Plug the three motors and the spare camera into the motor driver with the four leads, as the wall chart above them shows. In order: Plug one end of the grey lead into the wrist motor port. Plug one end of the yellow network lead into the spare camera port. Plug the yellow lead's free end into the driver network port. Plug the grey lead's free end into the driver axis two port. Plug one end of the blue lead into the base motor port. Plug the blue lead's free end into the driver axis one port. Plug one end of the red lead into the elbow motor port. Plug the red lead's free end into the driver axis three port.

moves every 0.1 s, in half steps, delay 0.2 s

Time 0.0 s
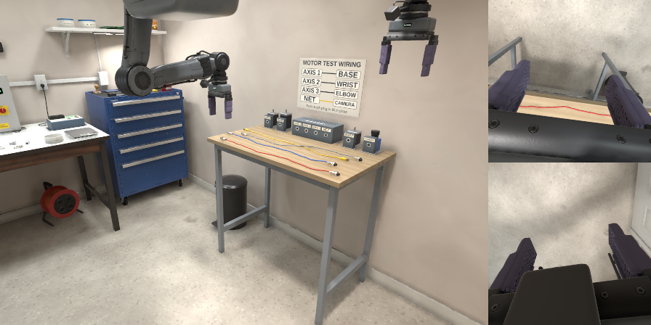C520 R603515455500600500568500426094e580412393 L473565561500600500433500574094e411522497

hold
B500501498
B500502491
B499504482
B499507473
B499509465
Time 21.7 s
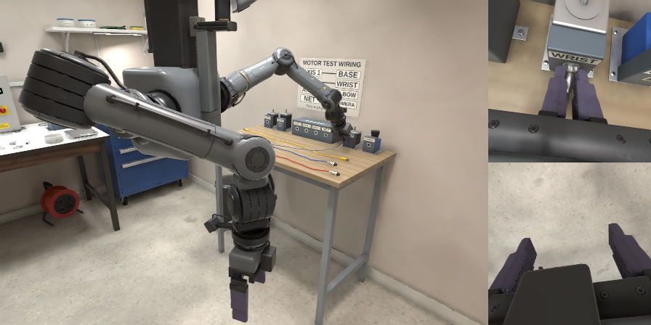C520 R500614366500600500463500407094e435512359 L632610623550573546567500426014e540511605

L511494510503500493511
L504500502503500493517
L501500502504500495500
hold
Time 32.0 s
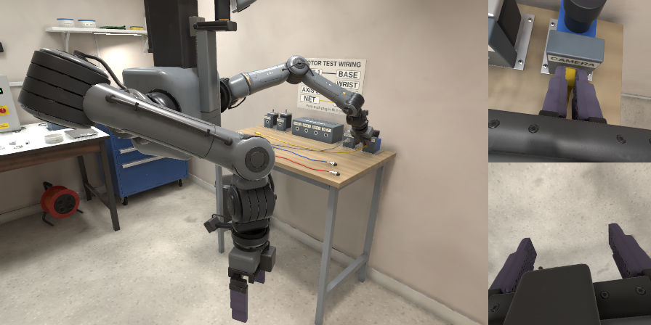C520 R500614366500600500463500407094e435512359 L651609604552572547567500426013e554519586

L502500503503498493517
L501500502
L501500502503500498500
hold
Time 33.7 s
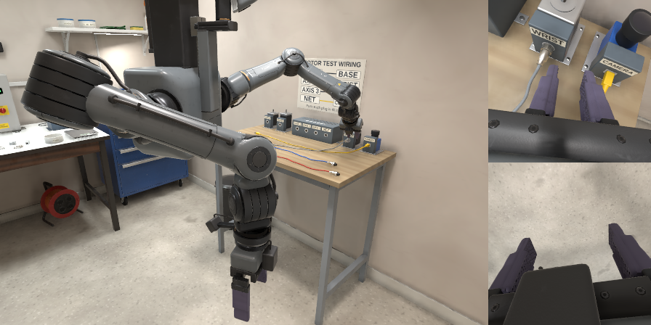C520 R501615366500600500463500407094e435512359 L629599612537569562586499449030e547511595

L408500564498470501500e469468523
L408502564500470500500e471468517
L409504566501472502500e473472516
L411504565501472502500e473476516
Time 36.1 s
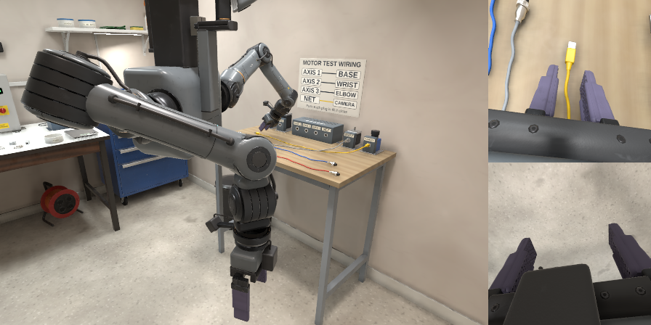C520 R501615366500600500463500407094e436512359 L526612688457571555579500562030e515507623

hold
L486504520
L472510538
L472516538
L480520528
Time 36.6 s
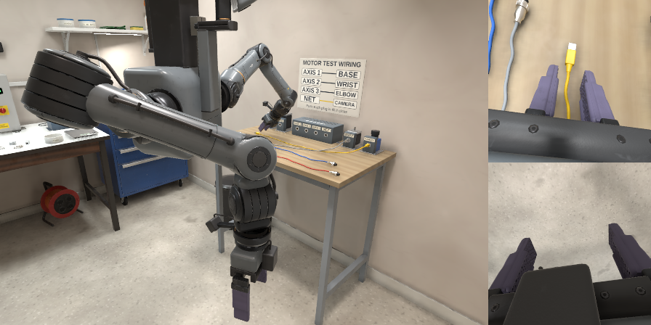C520 R501615366500600500463500407094e436512359 L524612691457571555579500562030e515507624

L489522516
L493518509
L498514504
L500512500
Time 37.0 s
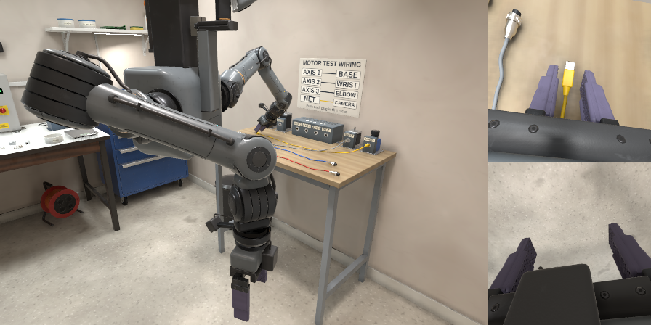C520 R501615366500600500463500407094e436512359 L520617696457571555579500562030e515511626

L502508499
L500506500
L500504500
L500504500
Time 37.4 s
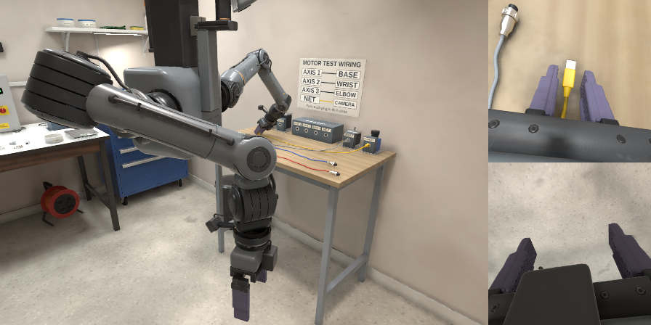C520 R501615366500600500463500407094e436512359 L520619697457571556579500562030e515513626

hold
hold
L500502500500500500470
hold
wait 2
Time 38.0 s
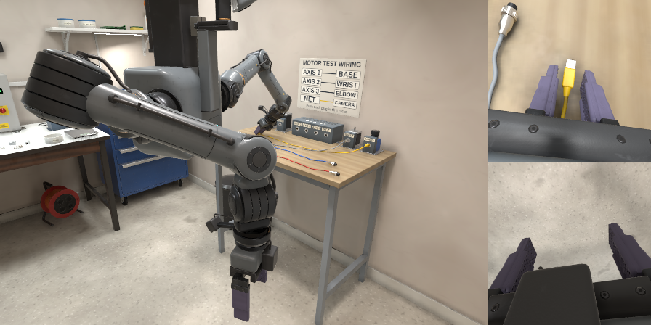C520 R501615366500600500463500407094e436512359 L520619697457571556579500562030e515513626

hold
hold
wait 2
L503490498500508500500
L508476493500518500500
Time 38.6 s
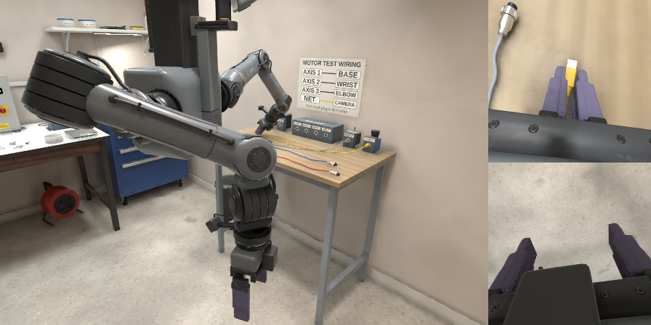C520 R501615366500600500463500407094e436512359 L520619697456571556579500562013e515513626

L519462484500526500500
L534458471500532500500e496438470
L549456457500534500500
L559460443500534500500
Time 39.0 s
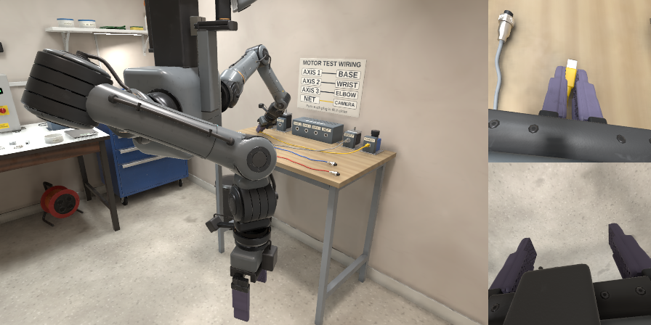C520 R501615366500600500463500407094e436512359 L523613694466571562587500549013e514502622

L567466437500534500500
L570472435500534500500
L572476434500536500500
L572480434500536500500
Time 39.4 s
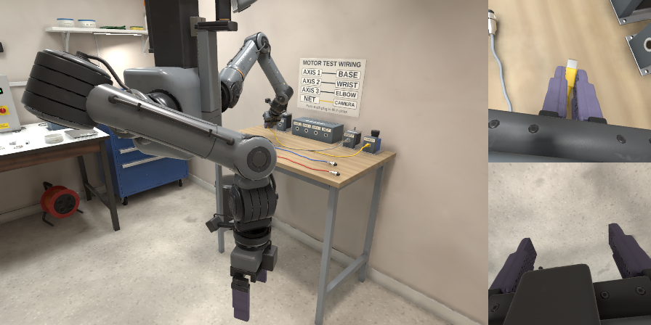C520 R501615366500600500463500407094e436512359 L537605681483570569597500524013e513492615

L573484435499534498500e506478478
L576486436497534499500
L578490435498536501500
L579494437500536500500
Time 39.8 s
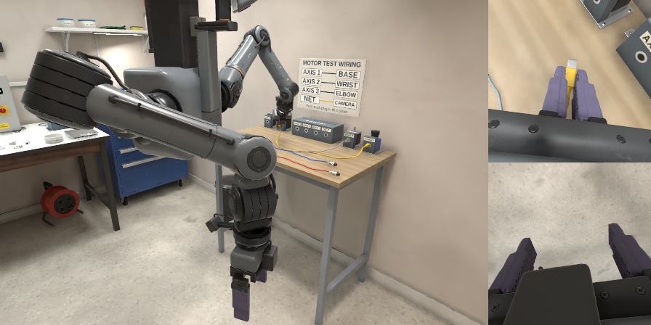C520 R501615366500600500463500407094e436512359 L553601667502571571600500497013e514487611

L581498437500534500500
L582500439500534500500e520502490
L585506444500536500500e523506491
L589512449499536498500e523514496
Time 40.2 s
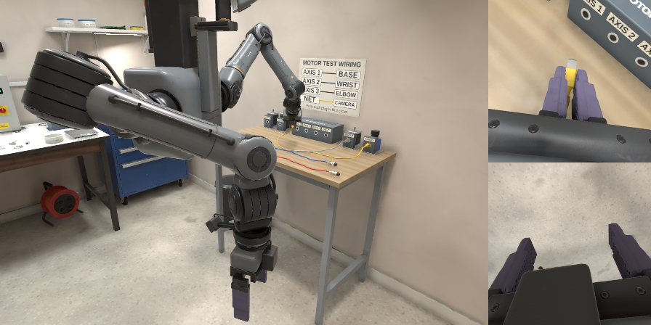C520 R501615366500600500463500407094e436512359 L571599652521571567596500470013e517487609

L591520457499536498500
L589524470499536498500
L577530489499534498500
L561530505500534500500
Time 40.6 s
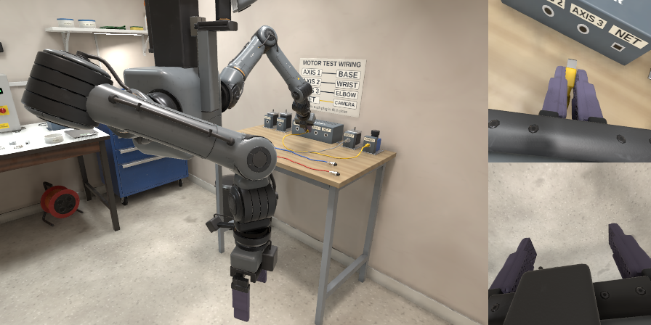C520 R501615366500600500463500407094e436512359 L590603642538571559584500446013e522492609

L541526515500528500500
L525520515499520498500
L512510509499512498500
L504502502
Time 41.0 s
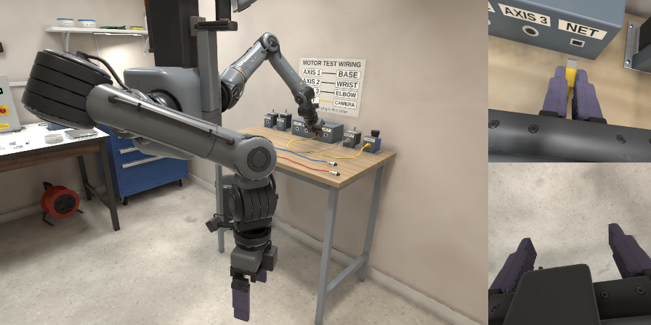C520 R501615366500600500463500407094e436512359 L603609643550571549570500428013e523498613

hold
hold
L505500509e507500496
L511500514
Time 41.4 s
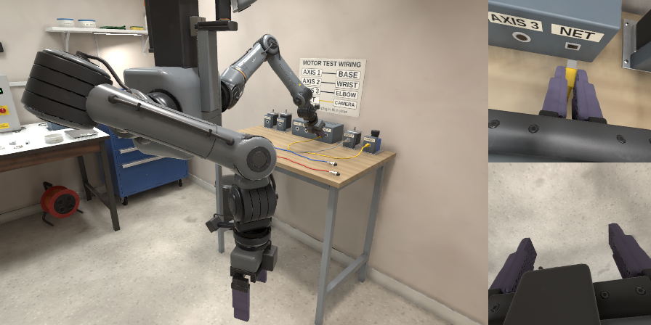C520 R501615366500600500463500407094e435512359 L604610644553571547567500426013e523498613

L513500513
L511500510
L508500509
L508500509
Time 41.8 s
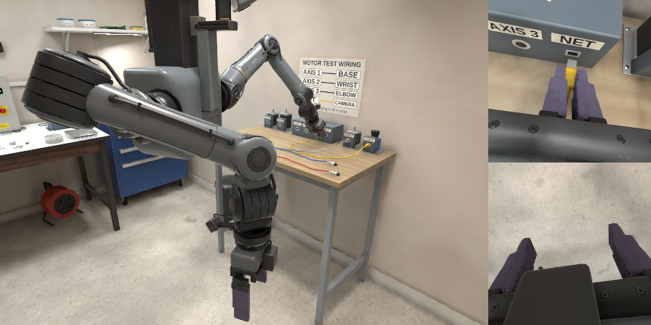C520 R501615366500600500463500407094e436512359 L606610646553571547567499426013e524499613

L512498512502500499500
L514496512
L515494514
L516494516
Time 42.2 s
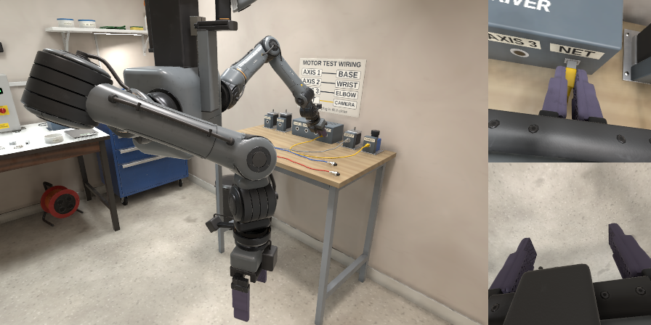C520 R501615366500600500463500407094e436512359 L608609648553571547567500426013e525500613

L521492520504498495500
L522490522
L517490518
hold
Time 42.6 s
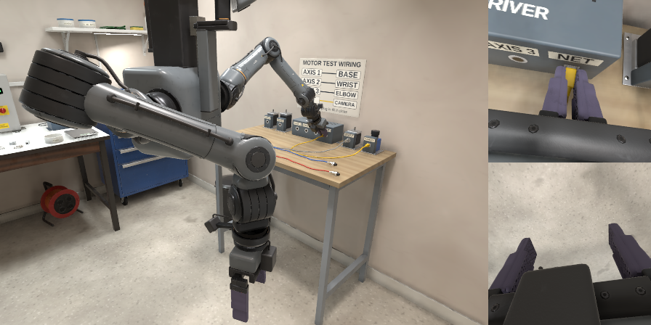C520 R501614366500600500463500407094e436512359 L609609649552571547567500426013e525501613

hold
L511496510504500495512
L504500502504500495517
L503500501
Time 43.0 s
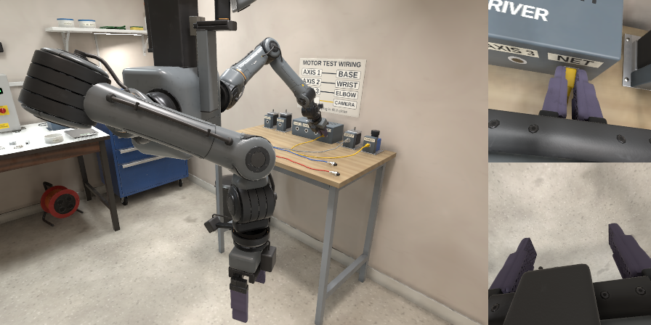C520 R501614366500600500463500407094e436512359 L609609649552571547567500426013e525501613

hold
hold
hold
hold
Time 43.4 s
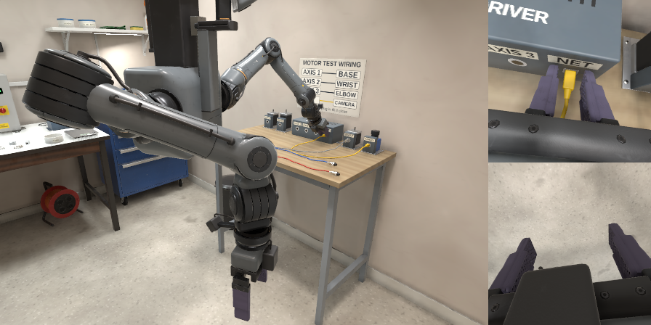C520 R501615366500600500463500407094e436512359 L610609649553570548567500426030e525501614

hold
L492488498500494500500
L483474494500484500500
L470464492500474500500
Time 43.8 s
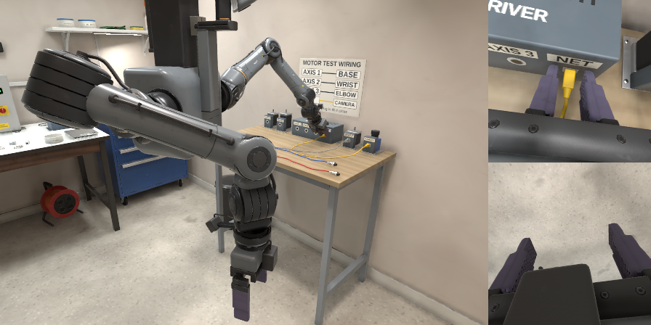C520 R501615366500600500463500407094e436512359 L609609649553569549568500427030e525501613

L454462497500468500500e495468480
L427468506501466502500
L407478516499464503500
L398488524498462501500
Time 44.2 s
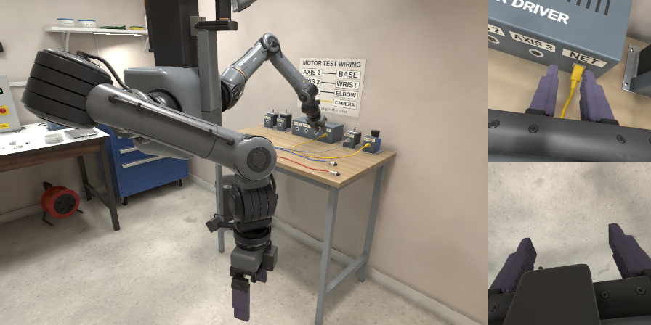C520 R501615366500600500463500407094e436512359 L601602648542569558581499442030e523494610

L398494528500464500500e480480498
L399500530501464502500e485484498
L398502533499464503500e483490503
L399506535498464501500e483492506
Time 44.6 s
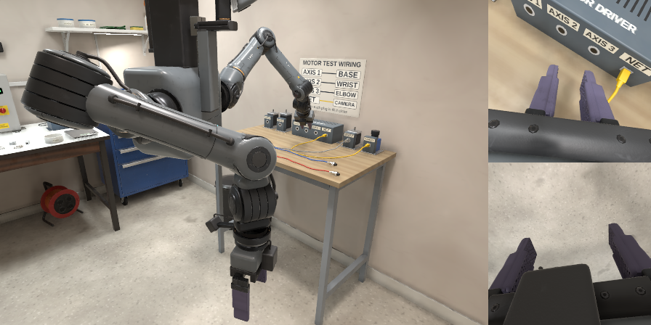C520 R501615366500600500463500407094e436512359 L579599654525570567594499466030e518489610

L401508536500464500500e484496505
L399510535500464500500e485498507
L402510535500464500500
L403510537499464503500
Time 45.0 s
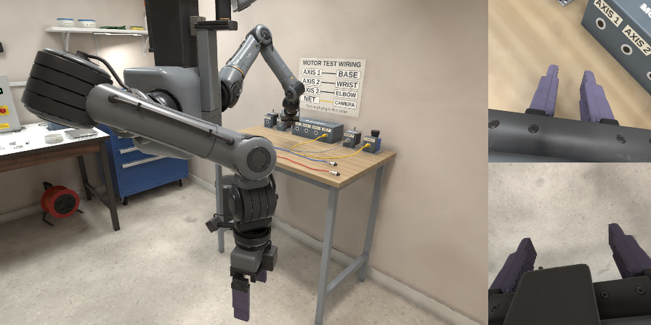C520 R501615366500600500463500407094e436512359 L557601661506570571600499492030e514488612

L404514534499464503500
L405514536500464500500
L405516536500464500500
L405518536498464501500
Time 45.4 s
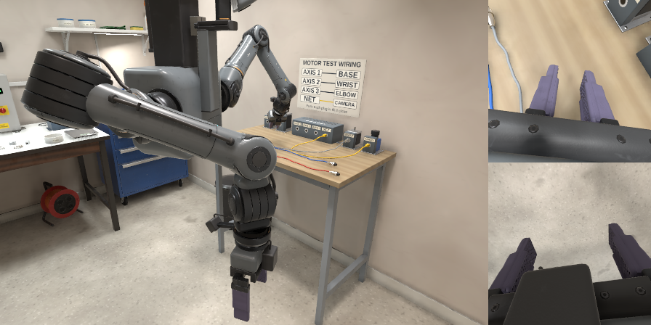C520 R501615366500600500463500407094e436512359 L535603669486570570598500520030e510489614

L408520534500466500500
L420522529500466500500
L434522523500466500500
L455520518500472500500
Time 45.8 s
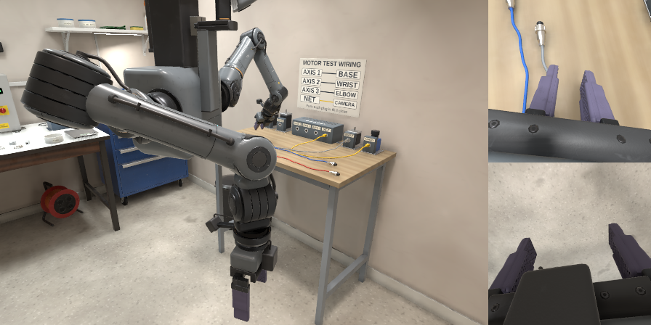C520 R501615366500600500463500407094e436512359 L514607677468571563589500545030e508492618

L471518510500480500500
L487510505500490500500
hold
L500500500
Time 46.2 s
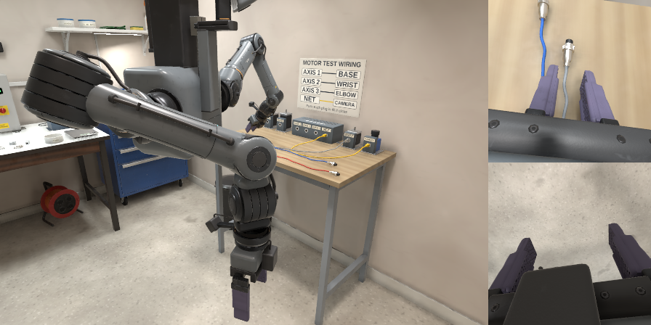C520 R501615366500600500463500407094e436512359 L505612680457571556579500561030e508496621

hold
L498500504
L486504520
L472510535
L472516535
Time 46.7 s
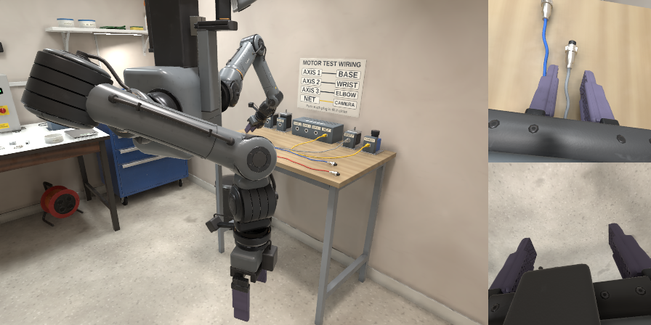C520 R501615366500600500463500407094e436512359 L505612681457571556579500562030e508497621

L479520527
L489522516
L495518508
L499514503
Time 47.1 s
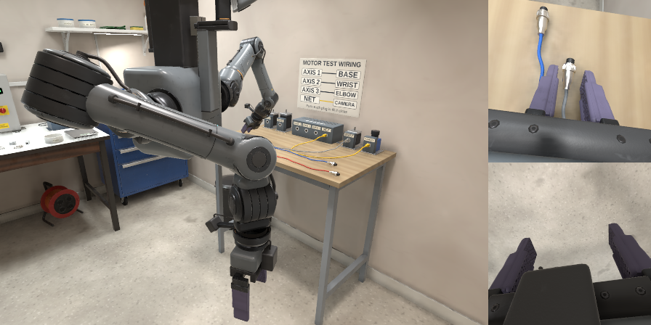C520 R501615366500600500463500407094e436512359 L499616688457571556579500562030e508500624

L500512500
L500508500
L500506500
L500506500
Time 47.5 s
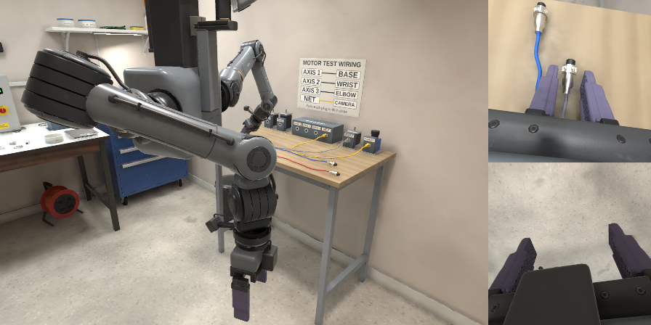C520 R501615366500600500463500407094e436512359 L499619688457571556579500562030e508503625

hold
hold
L500504500500500500470
hold
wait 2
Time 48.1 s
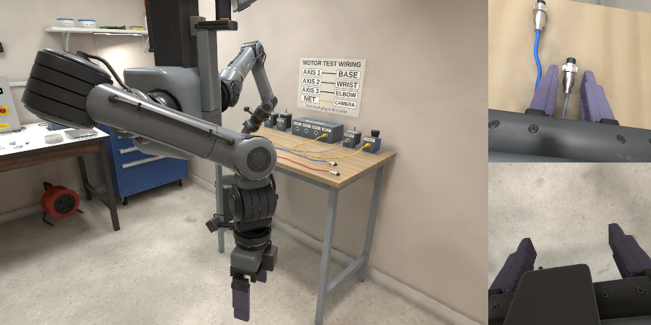C520 R501615366500600500463500407094e436512359 L499619688456571556579500562030e508503625

hold
hold
hold
hold
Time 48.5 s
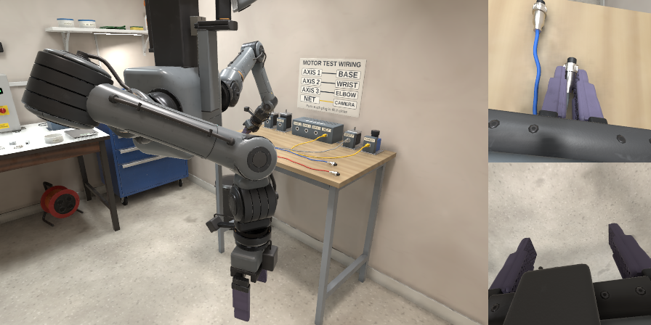C520 R501615366500600500463500407094e436512359 L499619689456571556579500562013e508503625

L502492499500508500500
L507480496499516498500
L516466492499524498500
L531458489500532500500e496450470
L549456480500534500500
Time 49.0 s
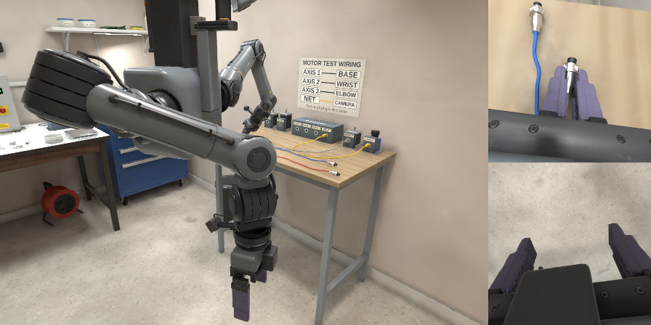C520 R501615366500600500463500407094e436512359 L500616688462571559584500555013e507498622

L561458470498534501500
L568462466498536501500
L573468466500536500500
L577476465499536498500
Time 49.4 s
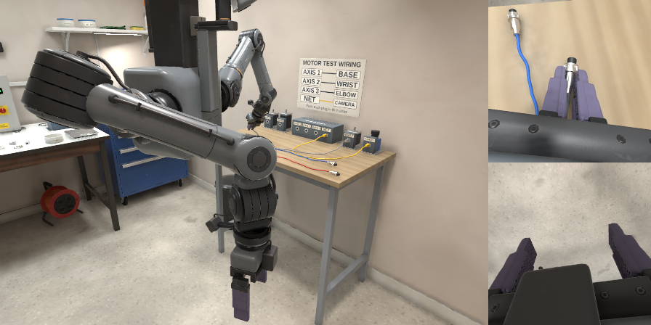C520 R501615366500600500463500407094e436512359 L511607683478571567595500531013e506487615

L579480464499536498500
L580484466500534500500
L580488466500534500500
L582492470499536498500
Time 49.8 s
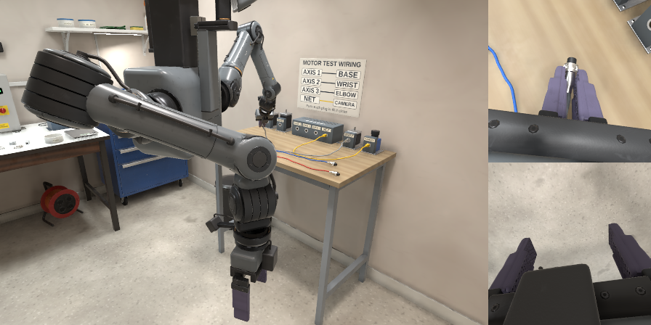C520 R501615366500600500463500407094e436512359 L528601675497571570600500504013e505482611

L583496471499536498500e505496492
L584500473500536500500
L585504475498536501500
L585510479497534499500
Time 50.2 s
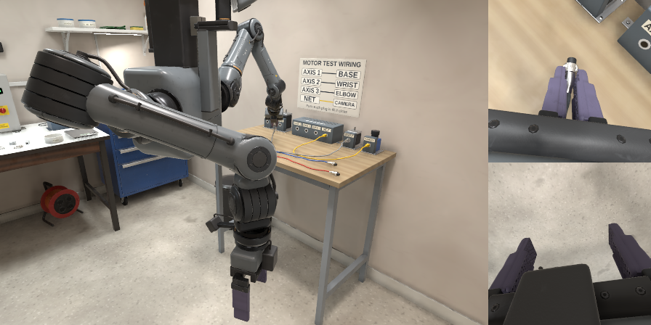C520 R501615366500600500463500407094e436512359 L547600668516572568597500477013e506482609

L584514485499534498500
L583522495500536500500
L579526504500536500500
L566530512499536498500e517532520
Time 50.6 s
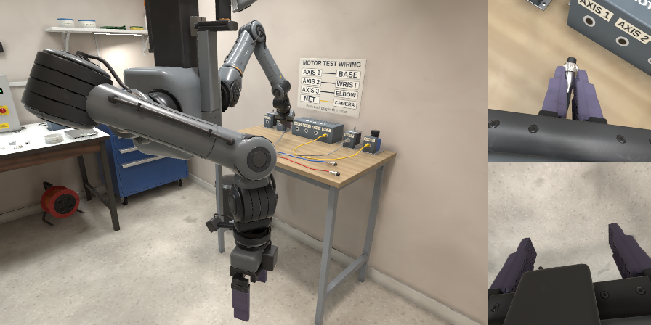C520 R501615366500600500463500407094e436512359 L566603664533572561588500452013e509486613

L549528515499534498500
L533524515500528500500
L522516513500520500500
L510508508500510500500
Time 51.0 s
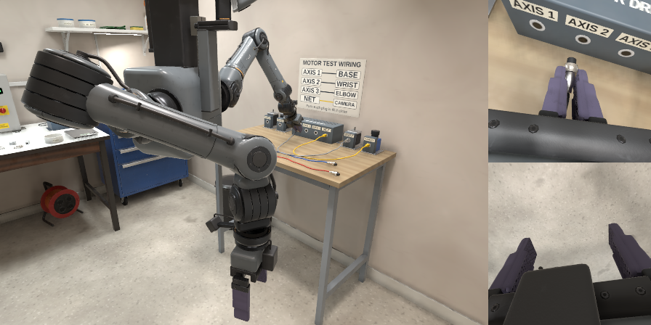C520 R501615366500600500463500407094e436512359 L579609667548572550572500431013e511493617

L502504503500504500500
hold
hold
hold
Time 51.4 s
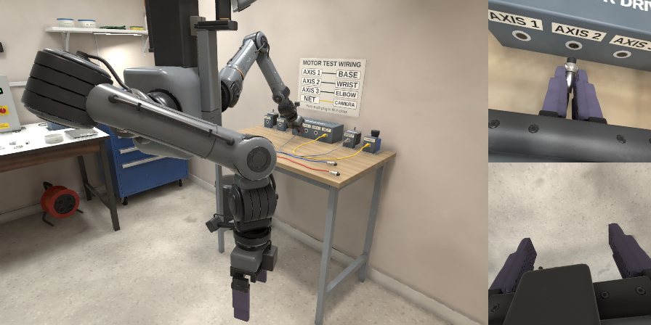C520 R501615366500600500463500407094e436512359 L581611668551572546567500426013e512494618

L506498506
L512496512
L513498513
L511498510
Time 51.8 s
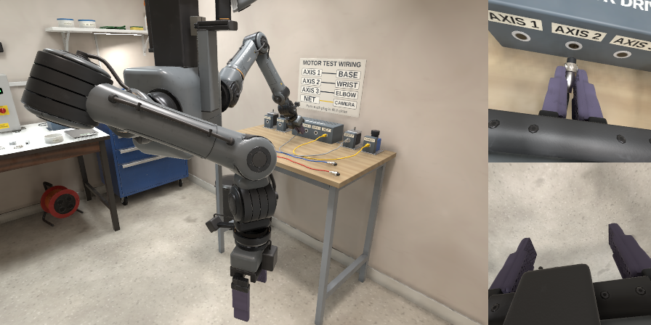C520 R501615366500600500463500407094e436512359 L582610669551572546567500426013e512495618

L510500508
L510500508
L511498510
L512496512
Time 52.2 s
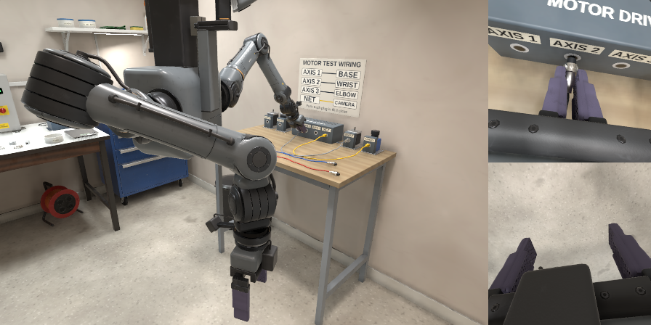C520 R501615366500600500463500407094e436512359 L585610671551572546567500426013e512496619

L515494514503500498500
L517492518
L520490518502500496500
L522488522
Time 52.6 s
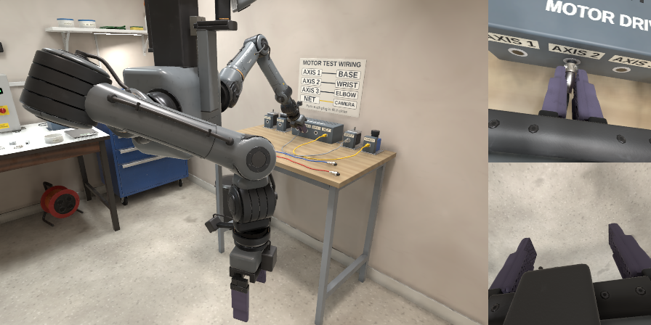C520 R501615366500600500463500407094e436512359 L586610672551573546567500426013e513497619

L517488518504498495500
hold
hold
L511494510504500495511
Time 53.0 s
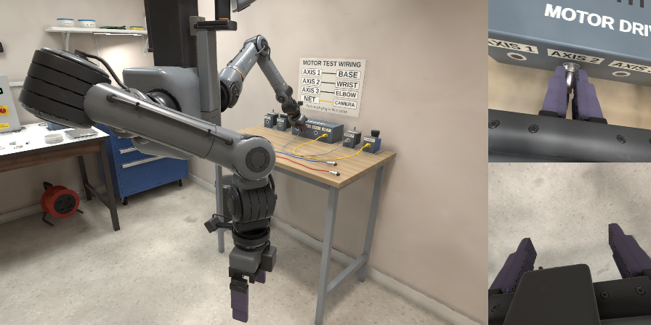C520 R501614366500600500463500407094e436512359 L586610673551573546567500426013e513497619

L504500502504500495517
L502500503
hold
L501502502
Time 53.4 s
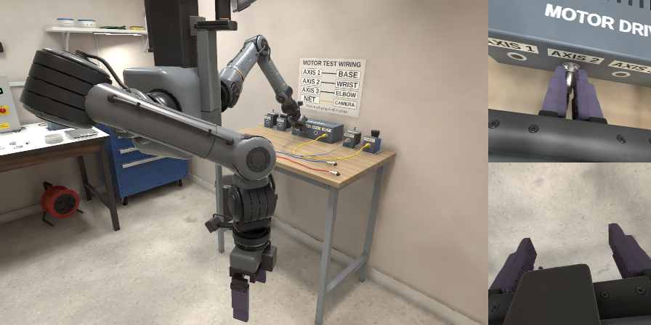C520 R501615366500600500463500407094e436512359 L586610673551572547567500426013e513497620

hold
hold
hold
L495488496500494500500
